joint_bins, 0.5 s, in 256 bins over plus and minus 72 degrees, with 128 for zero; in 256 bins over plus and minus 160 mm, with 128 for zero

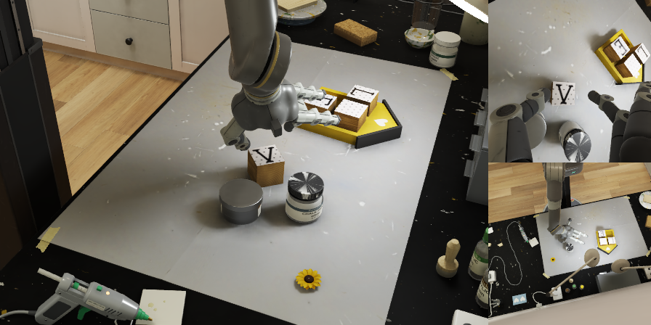R joints 11 59 -8 105 40 54 -117, 517 -11 114, -8 52 -85, 79 55 27, 70, tips 0 -48 176, 30 122 159, 0 45 178, -30 124 157. Torso joints 922. Base. Camera 762 -943 782, -23 76 -61, 95 31 2

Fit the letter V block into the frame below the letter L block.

129 133 129 125 129 126 127 106 128 130 128 128 127 129 128 126 128 128 128 128 128 128 128 128
